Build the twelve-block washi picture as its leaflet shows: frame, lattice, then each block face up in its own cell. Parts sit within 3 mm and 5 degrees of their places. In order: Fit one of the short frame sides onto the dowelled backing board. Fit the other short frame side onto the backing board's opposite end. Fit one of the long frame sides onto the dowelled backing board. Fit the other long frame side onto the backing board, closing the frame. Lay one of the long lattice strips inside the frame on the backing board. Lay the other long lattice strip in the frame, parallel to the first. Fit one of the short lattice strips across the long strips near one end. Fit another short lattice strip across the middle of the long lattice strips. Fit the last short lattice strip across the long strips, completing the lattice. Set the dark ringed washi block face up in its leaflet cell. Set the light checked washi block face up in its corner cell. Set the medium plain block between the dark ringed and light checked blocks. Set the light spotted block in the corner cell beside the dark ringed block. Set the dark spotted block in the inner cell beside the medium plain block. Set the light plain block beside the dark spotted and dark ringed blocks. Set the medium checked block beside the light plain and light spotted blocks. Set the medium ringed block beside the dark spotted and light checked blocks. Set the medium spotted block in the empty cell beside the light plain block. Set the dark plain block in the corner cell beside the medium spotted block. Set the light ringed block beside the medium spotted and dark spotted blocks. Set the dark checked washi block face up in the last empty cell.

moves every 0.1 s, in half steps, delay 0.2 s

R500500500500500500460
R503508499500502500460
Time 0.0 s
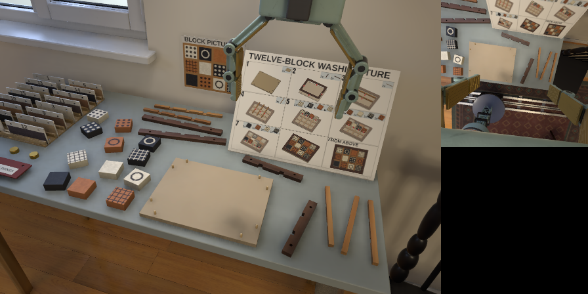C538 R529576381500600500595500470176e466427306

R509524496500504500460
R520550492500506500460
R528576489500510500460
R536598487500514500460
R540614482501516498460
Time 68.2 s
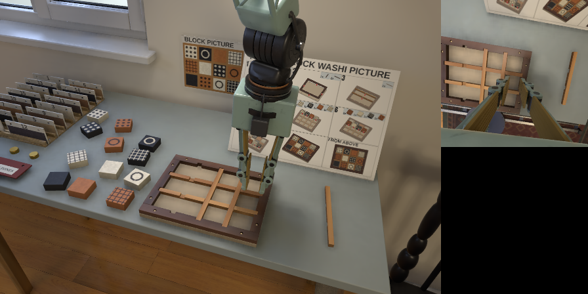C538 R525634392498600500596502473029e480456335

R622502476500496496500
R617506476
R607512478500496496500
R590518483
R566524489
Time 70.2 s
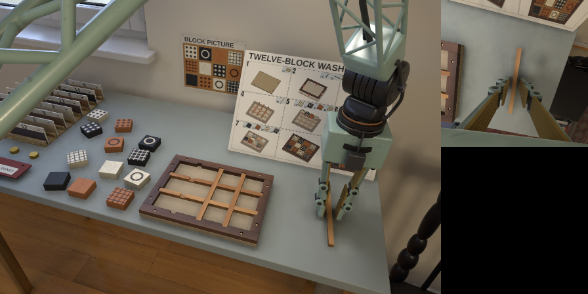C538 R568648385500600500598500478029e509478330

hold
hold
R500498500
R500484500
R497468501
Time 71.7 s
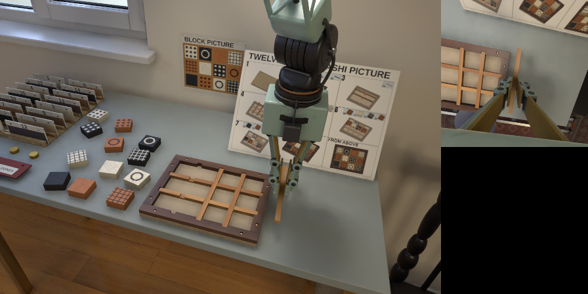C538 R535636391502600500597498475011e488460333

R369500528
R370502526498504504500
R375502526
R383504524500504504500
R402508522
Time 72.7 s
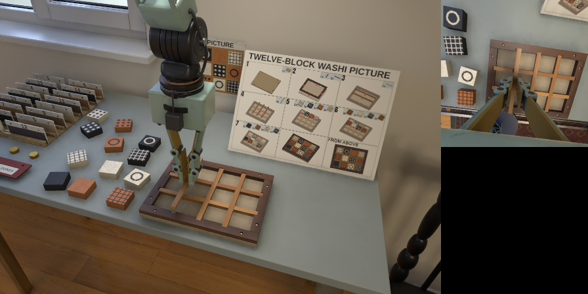C538 R481639402501600499595498470011e455453346

R500500500
R500500500
hold
R499502502
R501506503
R501508503
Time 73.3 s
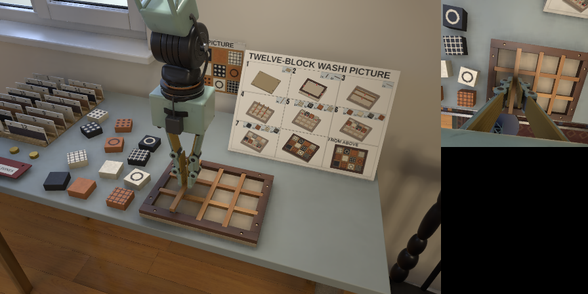C538 R480640402500600500595500470011e456454347

R500508500
R500508500
R500510500
R500512500
R500514500
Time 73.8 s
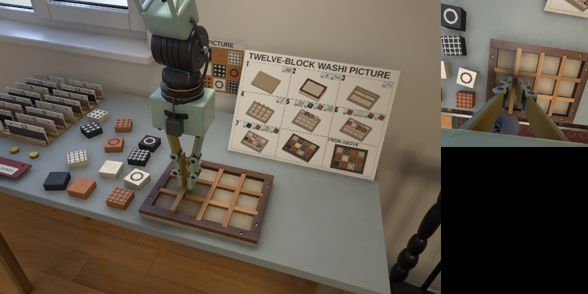C538 R480642402500600500595500470011e456455348

R500510500
R500510500
hold
hold
R500504500500500500510
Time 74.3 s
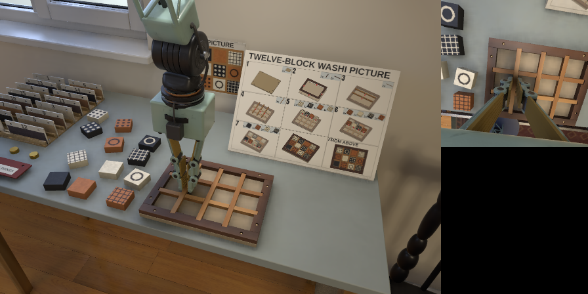C538 R480645402500600500595500470011e457457350

R500504500500500500508
hold
hold
R500496500
R500486500
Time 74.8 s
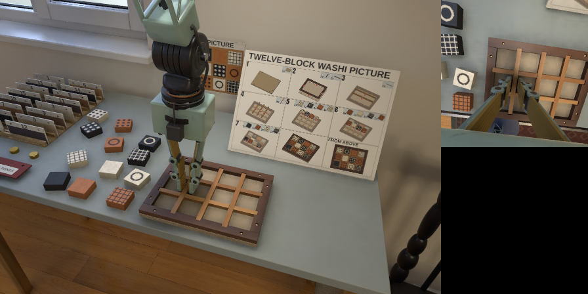C538 R480645402500600500595500470019e457458350

R499472502
R493460510
R486458524500500500540
R468464549500502500540
R453474575500502500540
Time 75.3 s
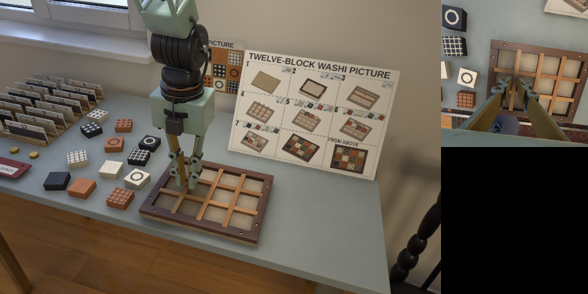C538 R480640403500600500595500470019e455454347

R440488593500502500540
R436496600500502500537
R434500603
R434500603502502501500
R436502600
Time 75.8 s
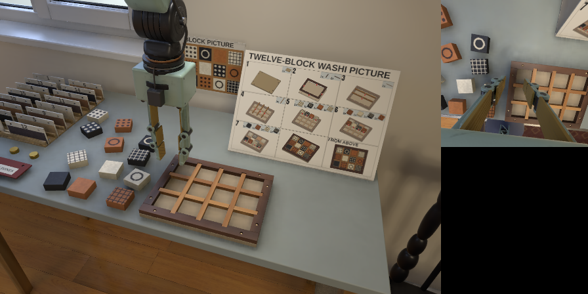C538 R468634422501600499595499468058e445456353

R440506593504502502500
R450510578
R460514561
R476516539
R487520521
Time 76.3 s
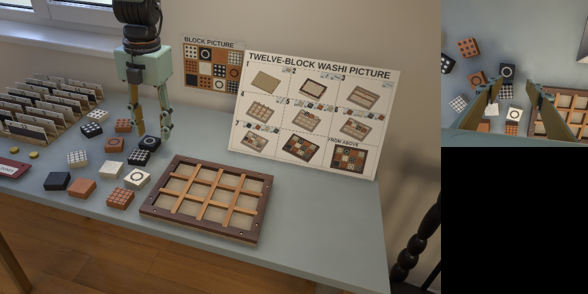C538 R452635446501600498594499467067e434467365

R498514508
R499504502
hold
hold
R500514500
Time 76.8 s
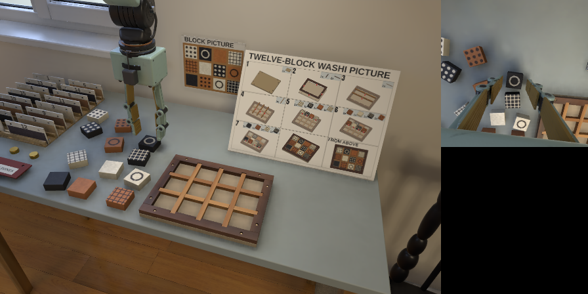C538 R448638452500600499594500467067e432472369

R500526500500502500500
R500532500
R498526499
R498516499
R500508500500500500460
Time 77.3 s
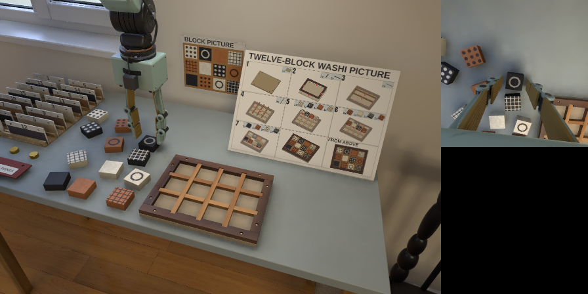C538 R448642451500600500594500466067e432474370

R500502500500500500460
R500500500500500500460
hold
R500500500500500500460
R500500500500500500490
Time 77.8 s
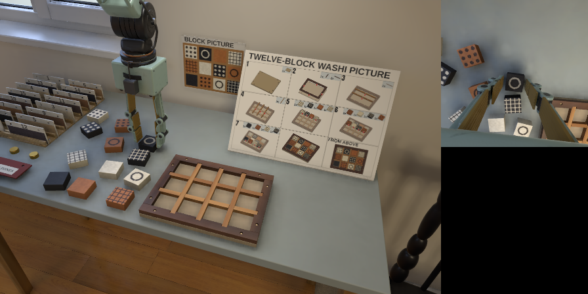C538 R448645451500600500594500466057e432475371

R500498500500500500490
R500484500502500501490
R503470499
R511454492500500500500
R523450480
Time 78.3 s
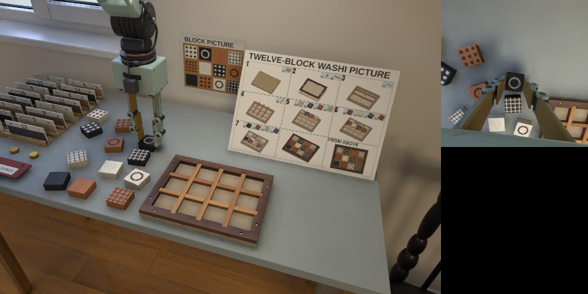C538 R448644451500600500594500466049e432474370

R548456459498498499500
R573468440
R591484427499498502500
R597492419497498501500
R598498417
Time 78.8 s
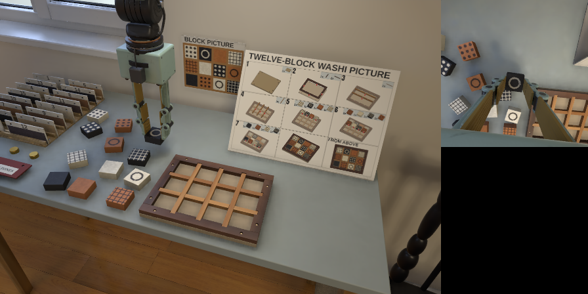C538 R457633444501600501594500467049e437464362

R597500419496498498500
R590502424496498498500
R581504433496498498500
R565510448
R547516461
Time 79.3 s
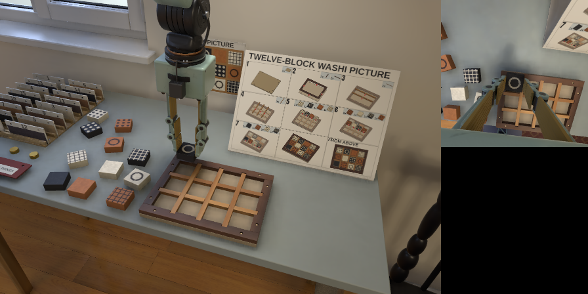C538 R482632424499600501595501469049e454458351

R524522479
R509524491
R503516499
hold
hold
